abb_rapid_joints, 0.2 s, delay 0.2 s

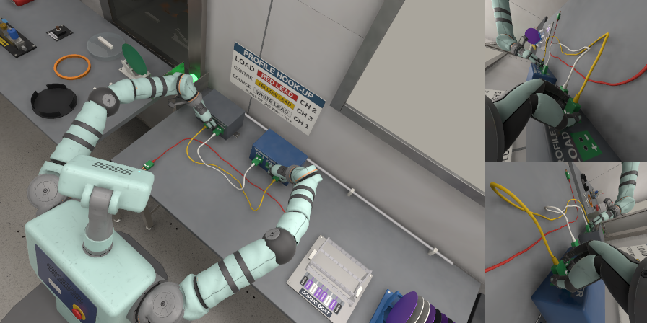R joints 123 54 -122 57 -25 62 56, 722 -188 837, 35 4 -94, -10 99 0, 25, tips 18 22 104, 20 60 106, 2 58 104. L joints 124 50 -123 55 -25 63 56, 725 166 837, 33 -3 -94, 12 99 1, 25, tips 18 -23 104, 17 -61 106, 3 -60 106. Torso joints 92. Base. Camera 93 -355 1900, 47 24 -85, 62 -77 12
T_ROB_R: MoveAbsJ [123.1,53.8,-122.1,57.4,-25.2,61.8,55.8], vmax, fine, tool0;
T_ROB_R: g_MoveTo 24.9;
T_ROB_R: Set_thumb [18.4,21.7,103.9];
T_ROB_R: Set_index [19.7,60.5,105.6];
T_ROB_R: Set_middle [1.5,57.9,104.2];
T_ROB_L: MoveAbsJ [123.6,49.9,-123.0,54.8,-24.7,63.0,56.4], vmax, fine, tool0;
T_ROB_L: g_MoveTo 25.1;
T_ROB_L: Set_thumb [18.2,-23.0,103.8];
T_ROB_L: Set_index [17.2,-61.5,105.6];
T_ROB_L: Set_middle [3.3,-59.9,105.7];
Set_torso [92.5];
Set_base [0.0,0.0,0.0];

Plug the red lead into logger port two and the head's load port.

T_ROB_R: MoveAbsJ [123.5,54.1,-122.3,57.9,-25.3,61.7,56.1], vmax, fine, tool0;
T_ROB_R: g_MoveTo 38.8;
T_ROB_R: Set_thumb [13.1,13.7,104.2];
T_ROB_R: Set_index [18.3,65.2,105.7];
T_ROB_R: Set_middle [3.1,65.7,105.4];
T_ROB_L: MoveAbsJ [124.1,50.3,-123.1,55.4,-24.8,62.7,56.7], vmax, fine, tool0;
T_ROB_L: g_MoveTo 38.4;
T_ROB_L: Set_thumb [14.3,-13.6,103.8];
T_ROB_L: Set_index [17.2,-65.9,105.2];
T_ROB_L: Set_middle [3.3,-65.3,105.5];
Set_base [0.1,0.0,0.0];
